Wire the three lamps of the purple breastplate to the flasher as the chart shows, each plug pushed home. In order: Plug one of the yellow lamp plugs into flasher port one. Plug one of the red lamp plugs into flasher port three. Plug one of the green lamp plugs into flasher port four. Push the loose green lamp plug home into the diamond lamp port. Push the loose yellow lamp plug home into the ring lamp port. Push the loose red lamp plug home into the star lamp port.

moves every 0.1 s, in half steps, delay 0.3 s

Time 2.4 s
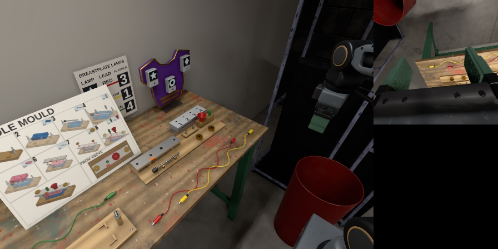C540 R598596367500600501431500428094e598535283

hold
R500496500
R500484500e500484500
R500470500e500468500
R500458500e500458500
R500448500e500458498
R500448500e500458498
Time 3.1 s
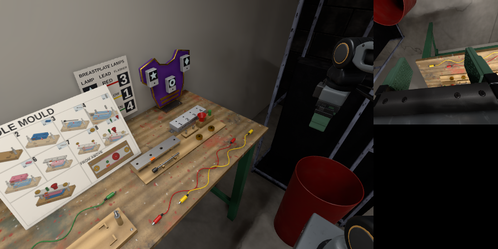C540 R598593367500600501431501428094e598532283

R500456500e500458500
R500460500e500458502
R500460500e500458500
R500458500e500458500
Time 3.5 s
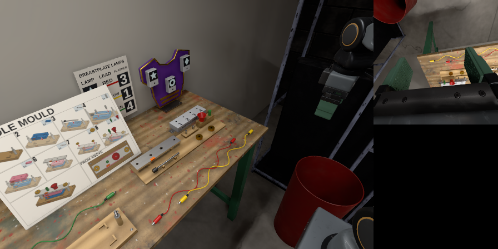C540 R598582367500600501431501428094e598523282

R500458500e500458500
R500460500e500458500
R500464500e500458502
R500474500e500460502
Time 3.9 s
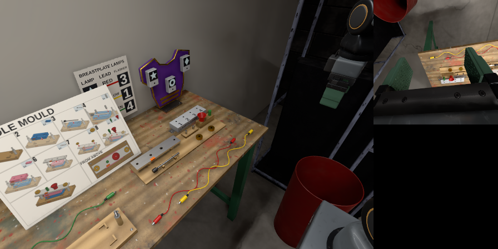C540 R598573367500600501431500428094e598514282

hold
hold
hold
hold
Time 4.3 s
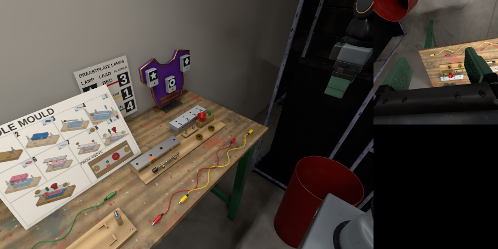C540 R598568367500600501431500428094e598506283

hold
B500500501
B504500508
B511500520
B518501536
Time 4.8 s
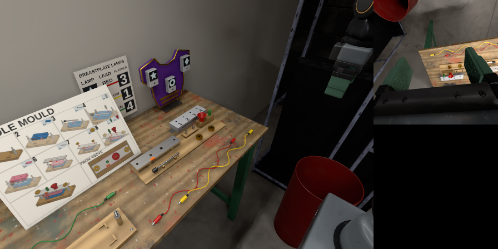C540 R598568367500600501431500428094e598506283

R496500503 B524501550
B530502560
B534502567
B536502571
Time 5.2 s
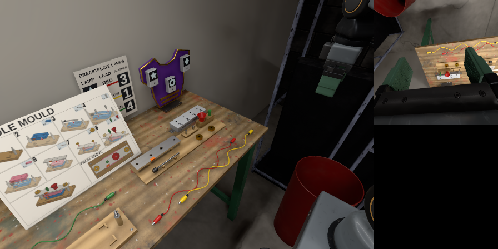C540 R587568369500600501436500423094e592506286

B537503572
B537503572
B534502566
B530502557
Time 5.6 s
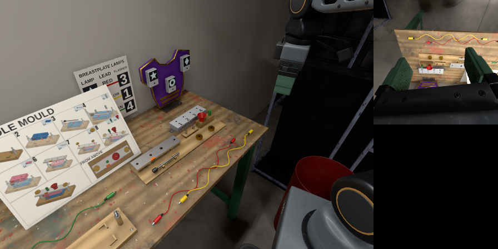C540 R557568372500600501453500412094e578506292

B525501548
B519501536
B511501521
B506500508
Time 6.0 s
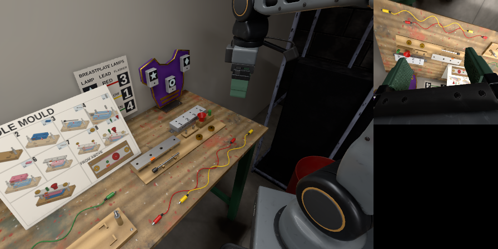C540 R526568369500600501473500404094e566506295

R504498501 B512500500
B527500499
R494502501 B541500500
B549500500
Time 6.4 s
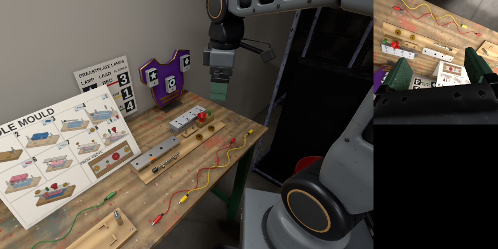C540 R520568368499600501476501403094e561506295

B548500500
B540500500
B527500500
hold
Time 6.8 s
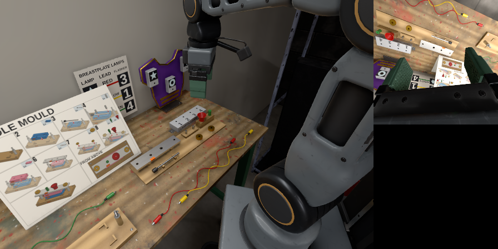C540 R503568372499600501476500403094e542506300

hold
hold
hold
hold
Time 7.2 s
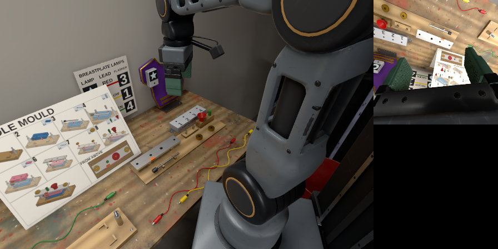C540 R493568374500600501476500403094e536506302

hold
R511510506500498498500
R521522511501494494500
R536534517504490488500
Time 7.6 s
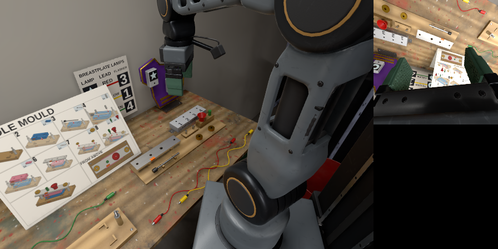C540 R494568374499600501476500403094e536506302

R547542522506484483500
R561556530507480479500
R572566536507478475460
R580570539508476473460
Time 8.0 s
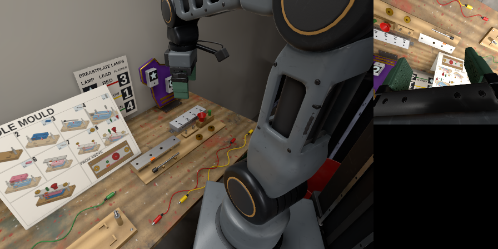C540 R500573377506600502482503402094e535506303

R581570541508476473460
R581572543508476473500
R581572543510476473460
R581572541510476471468
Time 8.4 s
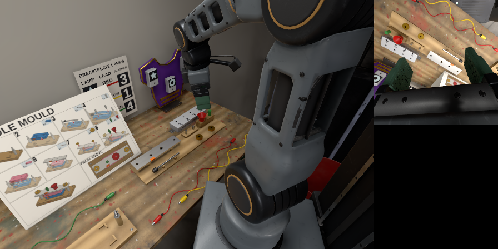C540 R515587385523597510500510401089e532506309

R581570541510476471500
R581570543510474473500
R579570543510474471500
R575570540510474471500
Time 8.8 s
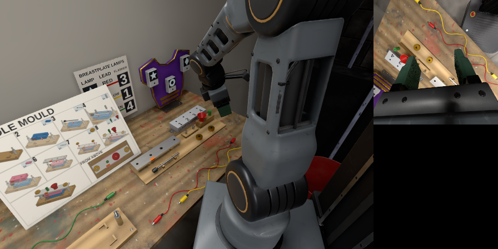C540 R533603394539590521520514403053e530508320

R572570538508472471500
R568566537508472469500
R564564537510472467500
R550558531512472469500
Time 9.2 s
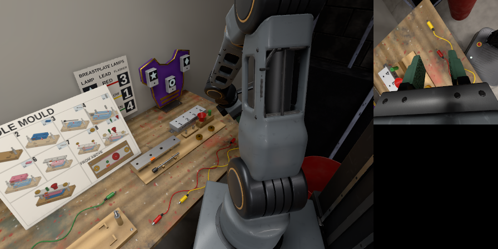C540 R550618403552578535541513410043e531513337

R539548525512472471500
R526536518509476475500
R515528512507480479500
R507518507506484485500
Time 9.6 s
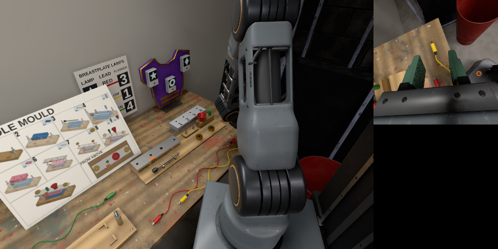C540 R562632410559563551561507421043e534524354

R503512504506490489500
R502506502503496494500
hold
R500500500
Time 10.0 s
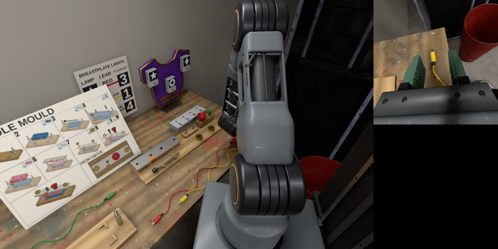C540 R565637413560552561571501430043e535530361

hold
R500502500500500500492
R501508506500498500500
R505514511
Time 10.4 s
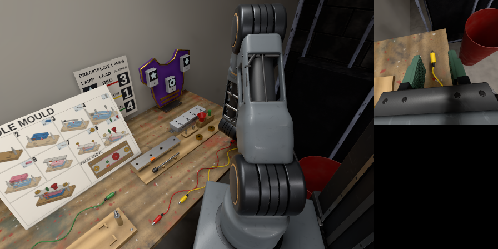C540 R565638413560550562572500431043e535531362

R510522519500498500500
R513528524500498500500
R513532524500498500500
R510534519500498500500
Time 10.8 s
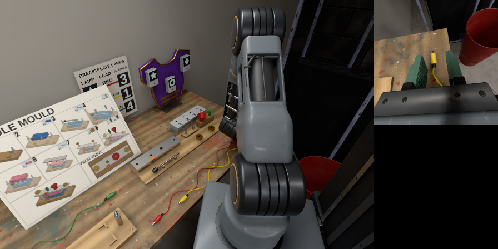C540 R567641415559550563573500431035e536533364

R504530513
R503526506
R502516502
R500510500
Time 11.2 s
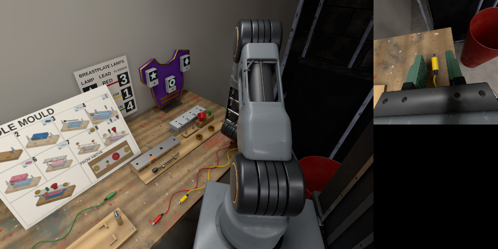C540 R569648420559550564574500432035e538540369

R500504500
hold
hold
R500502500
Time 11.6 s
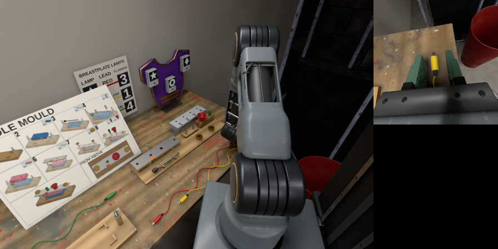C540 R569650420558550564574500432035e539542371

R500504500500500500465
hold
hold
hold
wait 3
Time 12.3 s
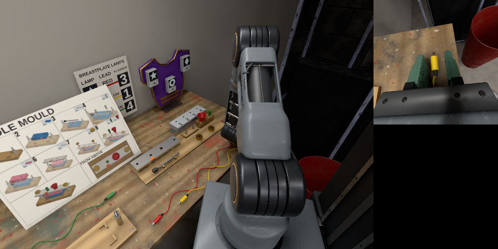C540 R569650420558550564574500432022e539543371

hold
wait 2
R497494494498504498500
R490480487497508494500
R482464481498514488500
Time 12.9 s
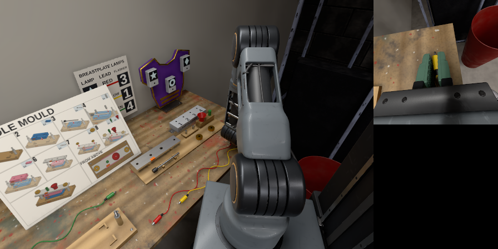C540 R569650420558550564574500432011e538543371

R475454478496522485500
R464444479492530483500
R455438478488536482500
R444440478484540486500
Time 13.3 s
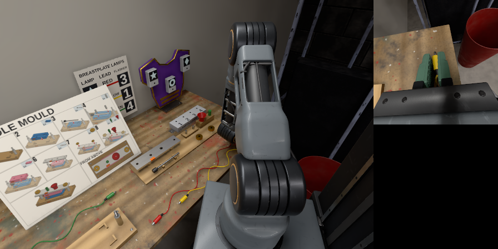C540 R566645417566547558568495427012e532538368

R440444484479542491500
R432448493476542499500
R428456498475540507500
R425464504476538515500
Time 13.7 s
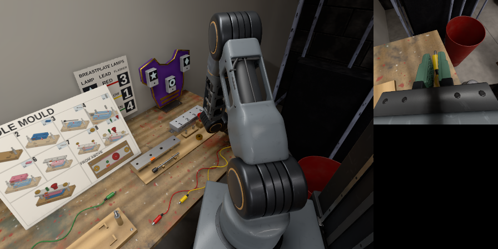C540 R554631412585544530542479412011e520533362

R424470508475534523500
R423478514474530529500
R425484518475526535500
R426492522479522540500
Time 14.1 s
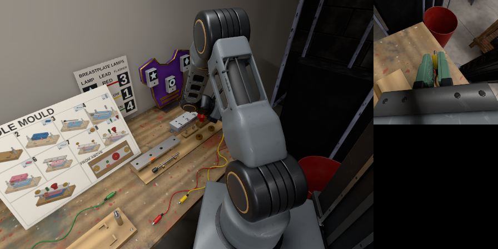C540 R540623412585553501522467408011e515532360

R428496525480518542500
R430502525482514544500
R434508527486510547500
R438512528489508549500
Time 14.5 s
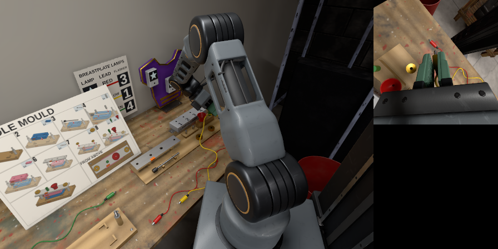C540 R524620415566571476516455412010e513536363

R440514528491506551500
R441516531495502552500
R445520531499500552500
R450524530501498551500
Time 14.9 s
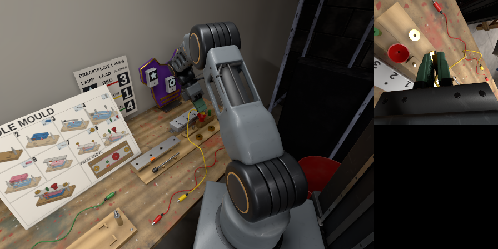C540 R509622421537586465527454416010e514542367

R452526528503496551500
R456528528505494551500
R460528527508494549500
R467528524508494545500
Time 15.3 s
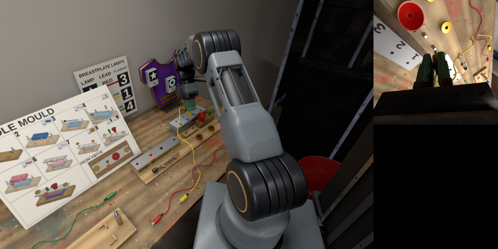C540 R498626427504593463543465417010e517546371

R473526521509494540500
R478524517508496529500
R484520514507496523500
R488516511506498517500
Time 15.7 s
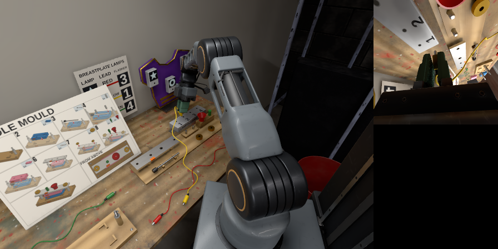C540 R489632432473591467556487418011e519551374

R493512507503500510500
R496506503
hold
hold
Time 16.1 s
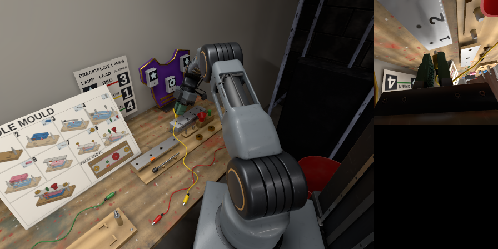C540 R486636435460587470559499419011e520554376

hold
R498500500497500506500
R496502499492500511500
R498502500492502511500
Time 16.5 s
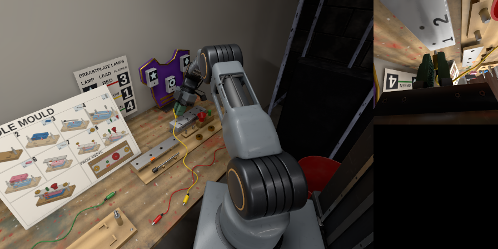C540 R485637435460586470559500419011e520555376

R498502500495502507500
R498500498497500504500
hold
hold
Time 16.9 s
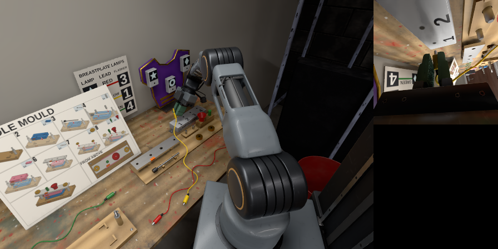C540 R485637435454582467559500419011e521557377

R500504500
R500508500
R500510500
R500510500
R500510500
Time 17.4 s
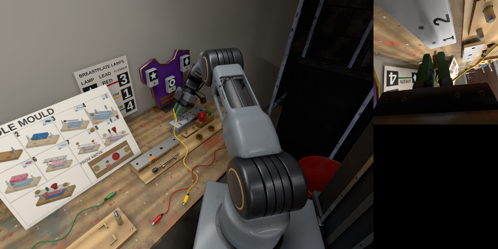C540 R485638435453582466559500419011e521558378

R500510500
R500510500
R500508500
R500506500
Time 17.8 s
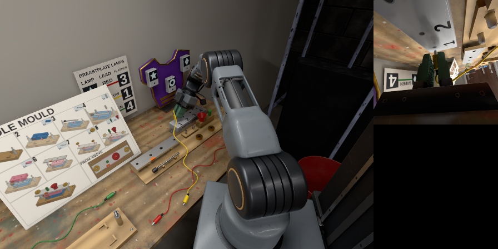C540 R485640435453582466559500419011e521560378

R502506500
R504506503
R506506503
R505506505
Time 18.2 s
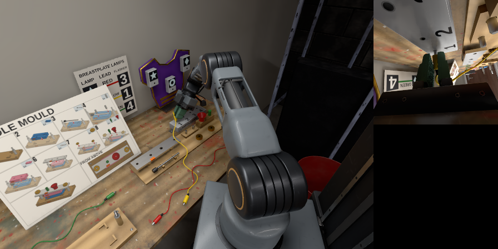C540 R485641435453582466559501419011e521561379

R505504505
R504504503
hold
R498506498
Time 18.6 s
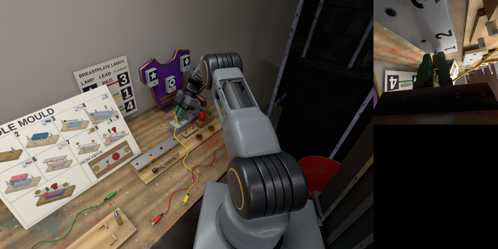C540 R486641435453581466559500419011e522562379

R496506497
R494510497
R494512497
R494516497
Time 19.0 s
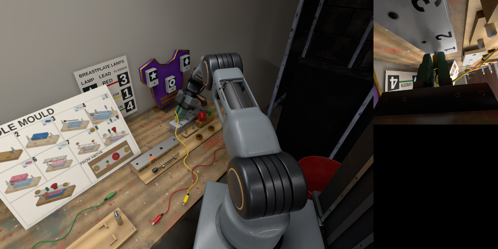C540 R486641436453582466559501419010e522561379

R496518497
R498522498
R498524498
hold
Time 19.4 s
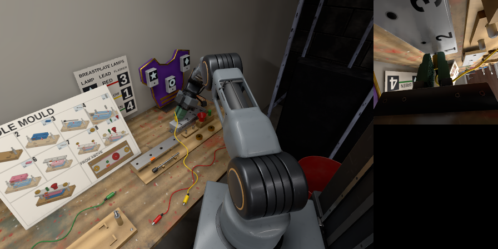C540 R485642435453581466559501419011e522562379

hold
R498506500
R500496500
R500494500500500498500
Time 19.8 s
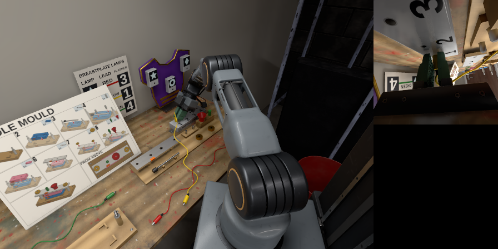C540 R485643435452581466559501419010e522563379

hold
hold
R500494500500500500515
hold
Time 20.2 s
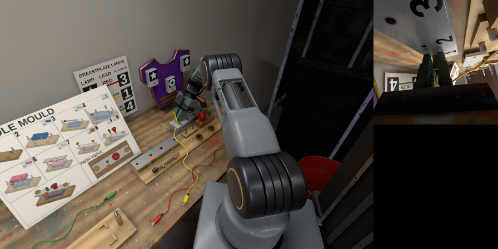C540 R485643435453582466559500419010e521562379

hold
hold
R502500498
hold
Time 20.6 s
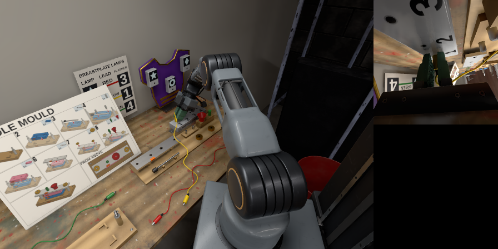C540 R485642435454582467559500419016e521561379

hold
hold
hold
R504486503500502500500
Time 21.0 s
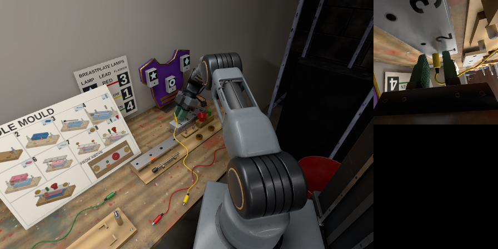C540 R486642435453582466559500419025e522561379

R507468505500504498500
R511450506501508494500
R512434502501512490500
R511416491502518486500
R509404477502522482500
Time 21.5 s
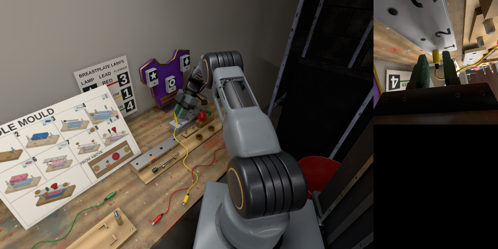C540 R487636436454583468556499417025e522557377

R502404458505524480500
R492410440505526480500
R484422425503526480500
R477432414503524480500
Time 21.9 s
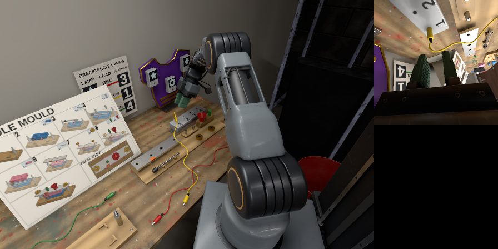C540 R489617431460589477542496409025e523538367

R474442408502524482500
R471448403502522482500
R469454401502522482500
R467458401502522482500
